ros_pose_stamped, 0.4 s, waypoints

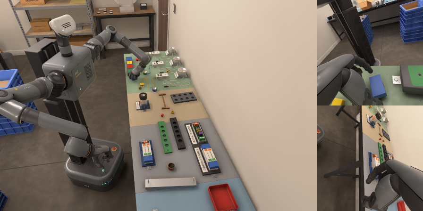R 445 -444 148, 30 -17 -94, 29 95 -8, 17, tips 17 23 123, 26 69 125, 6 44 75, -13 40 66. L 262 505 36, -21 22 -95, 59 81 5, 46, tips 17 -3 124, 27 -87 125, 6 -44 75, -13 -40 67. Base. Camera 844 -959 1050, -18 73 -65, 97 24 0
right_pose: {position: {x: 0.4450, y: -0.4437, z: 0.1483}, orientation: {x: 0.135, y: 0.975, z: -0.066, w: 0.166}}
right_gripper: {position: 0.0172}
right_thumb: {thumb_x: 0.0169, thumb_y: 0.0230, thumb_z: 0.1232}
right_index: {index_x: 0.0256, index_y: 0.0693, index_z: 0.1247}
right_middle: {middle_x: 0.0056, middle_y: 0.0441, middle_z: 0.0748}
right_ring: {ring_x: -0.0131, ring_y: 0.0400, ring_z: 0.0663}
left_pose: {position: {x: 0.2619, y: 0.5052, z: 0.0356}, orientation: {x: -0.303, y: -0.940, z: -0.073, w: 0.137}}
left_gripper: {position: 0.0459}
left_thumb: {thumb_x: 0.0167, thumb_y: -0.0028, thumb_z: 0.1240}
left_index: {index_x: 0.0272, index_y: -0.0865, index_z: 0.1250}
left_middle: {middle_x: 0.0056, middle_y: -0.0438, middle_z: 0.0749}
left_ring: {ring_x: -0.0131, ring_y: -0.0403, ring_z: 0.0668}
base: {forward: 0.0000, left: 0.0000, turn_left: 0.000}

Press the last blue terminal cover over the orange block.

right_pose: {position: {x: 0.4451, y: -0.4436, z: 0.1484}, orientation: {x: 0.135, y: 0.975, z: -0.066, w: 0.166}}
right_thumb: {thumb_x: 0.0170, thumb_y: 0.0231, thumb_z: 0.1232}
right_index: {index_x: 0.0259, index_y: 0.0693, index_z: 0.1247}
right_middle: {middle_x: 0.0056, middle_y: 0.0441, middle_z: 0.0749}
right_ring: {ring_x: -0.0131, ring_y: 0.0401, ring_z: 0.0663}
left_pose: {position: {x: 0.2579, y: 0.5095, z: 0.0222}, orientation: {x: -0.302, y: -0.940, z: -0.074, w: 0.137}}
left_gripper: {position: 0.0380}
left_thumb: {thumb_x: 0.0168, thumb_y: -0.0068, thumb_z: 0.1239}
left_index: {index_x: 0.0269, index_y: -0.0782, index_z: 0.1250}
left_middle: {middle_x: 0.0056, middle_y: -0.0439, middle_z: 0.0750}
left_ring: {ring_x: -0.0132, ring_y: -0.0404, ring_z: 0.0663}
